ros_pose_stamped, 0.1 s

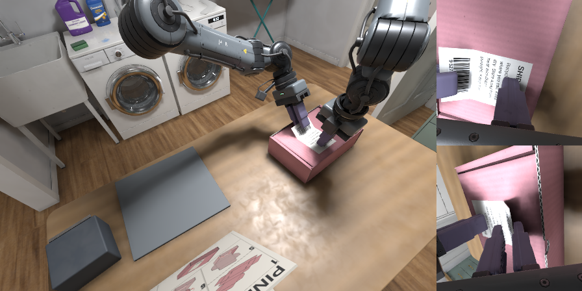R 362 0 959, 64 6 -76, -76 -7 -64, 14. L 443 8 948, -17 -1 -98, 98 9 -17, 0. Base. Camera 658 -411 1418, -60 26 -76, 49 87 -9
right_pose: {position: {x: 0.3622, y: -0.0001, z: 0.9588}, orientation: {x: -0.693, y: 0.634, z: -0.231, w: 0.254}}
right_gripper: {position: 0.0143}
left_pose: {position: {x: 0.4426, y: 0.0077, z: 0.9484}, orientation: {x: -0.671, y: -0.737, z: 0.063, w: 0.060}}
left_gripper: {position: 0.0000}
base: {forward: 0.0000, left: 0.0000, turn_left: 0.000}

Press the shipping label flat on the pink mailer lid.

right_pose: {position: {x: 0.3564, y: -0.0005, z: 0.9608}, orientation: {x: -0.694, y: 0.634, z: -0.230, w: 0.253}}
left_pose: {position: {x: 0.4412, y: 0.0074, z: 0.9449}, orientation: {x: -0.671, y: -0.736, z: 0.064, w: 0.058}}
left_gripper: {position: 0.0004}
base: {forward: 0.0001, left: 0.0001, turn_left: 0.000}
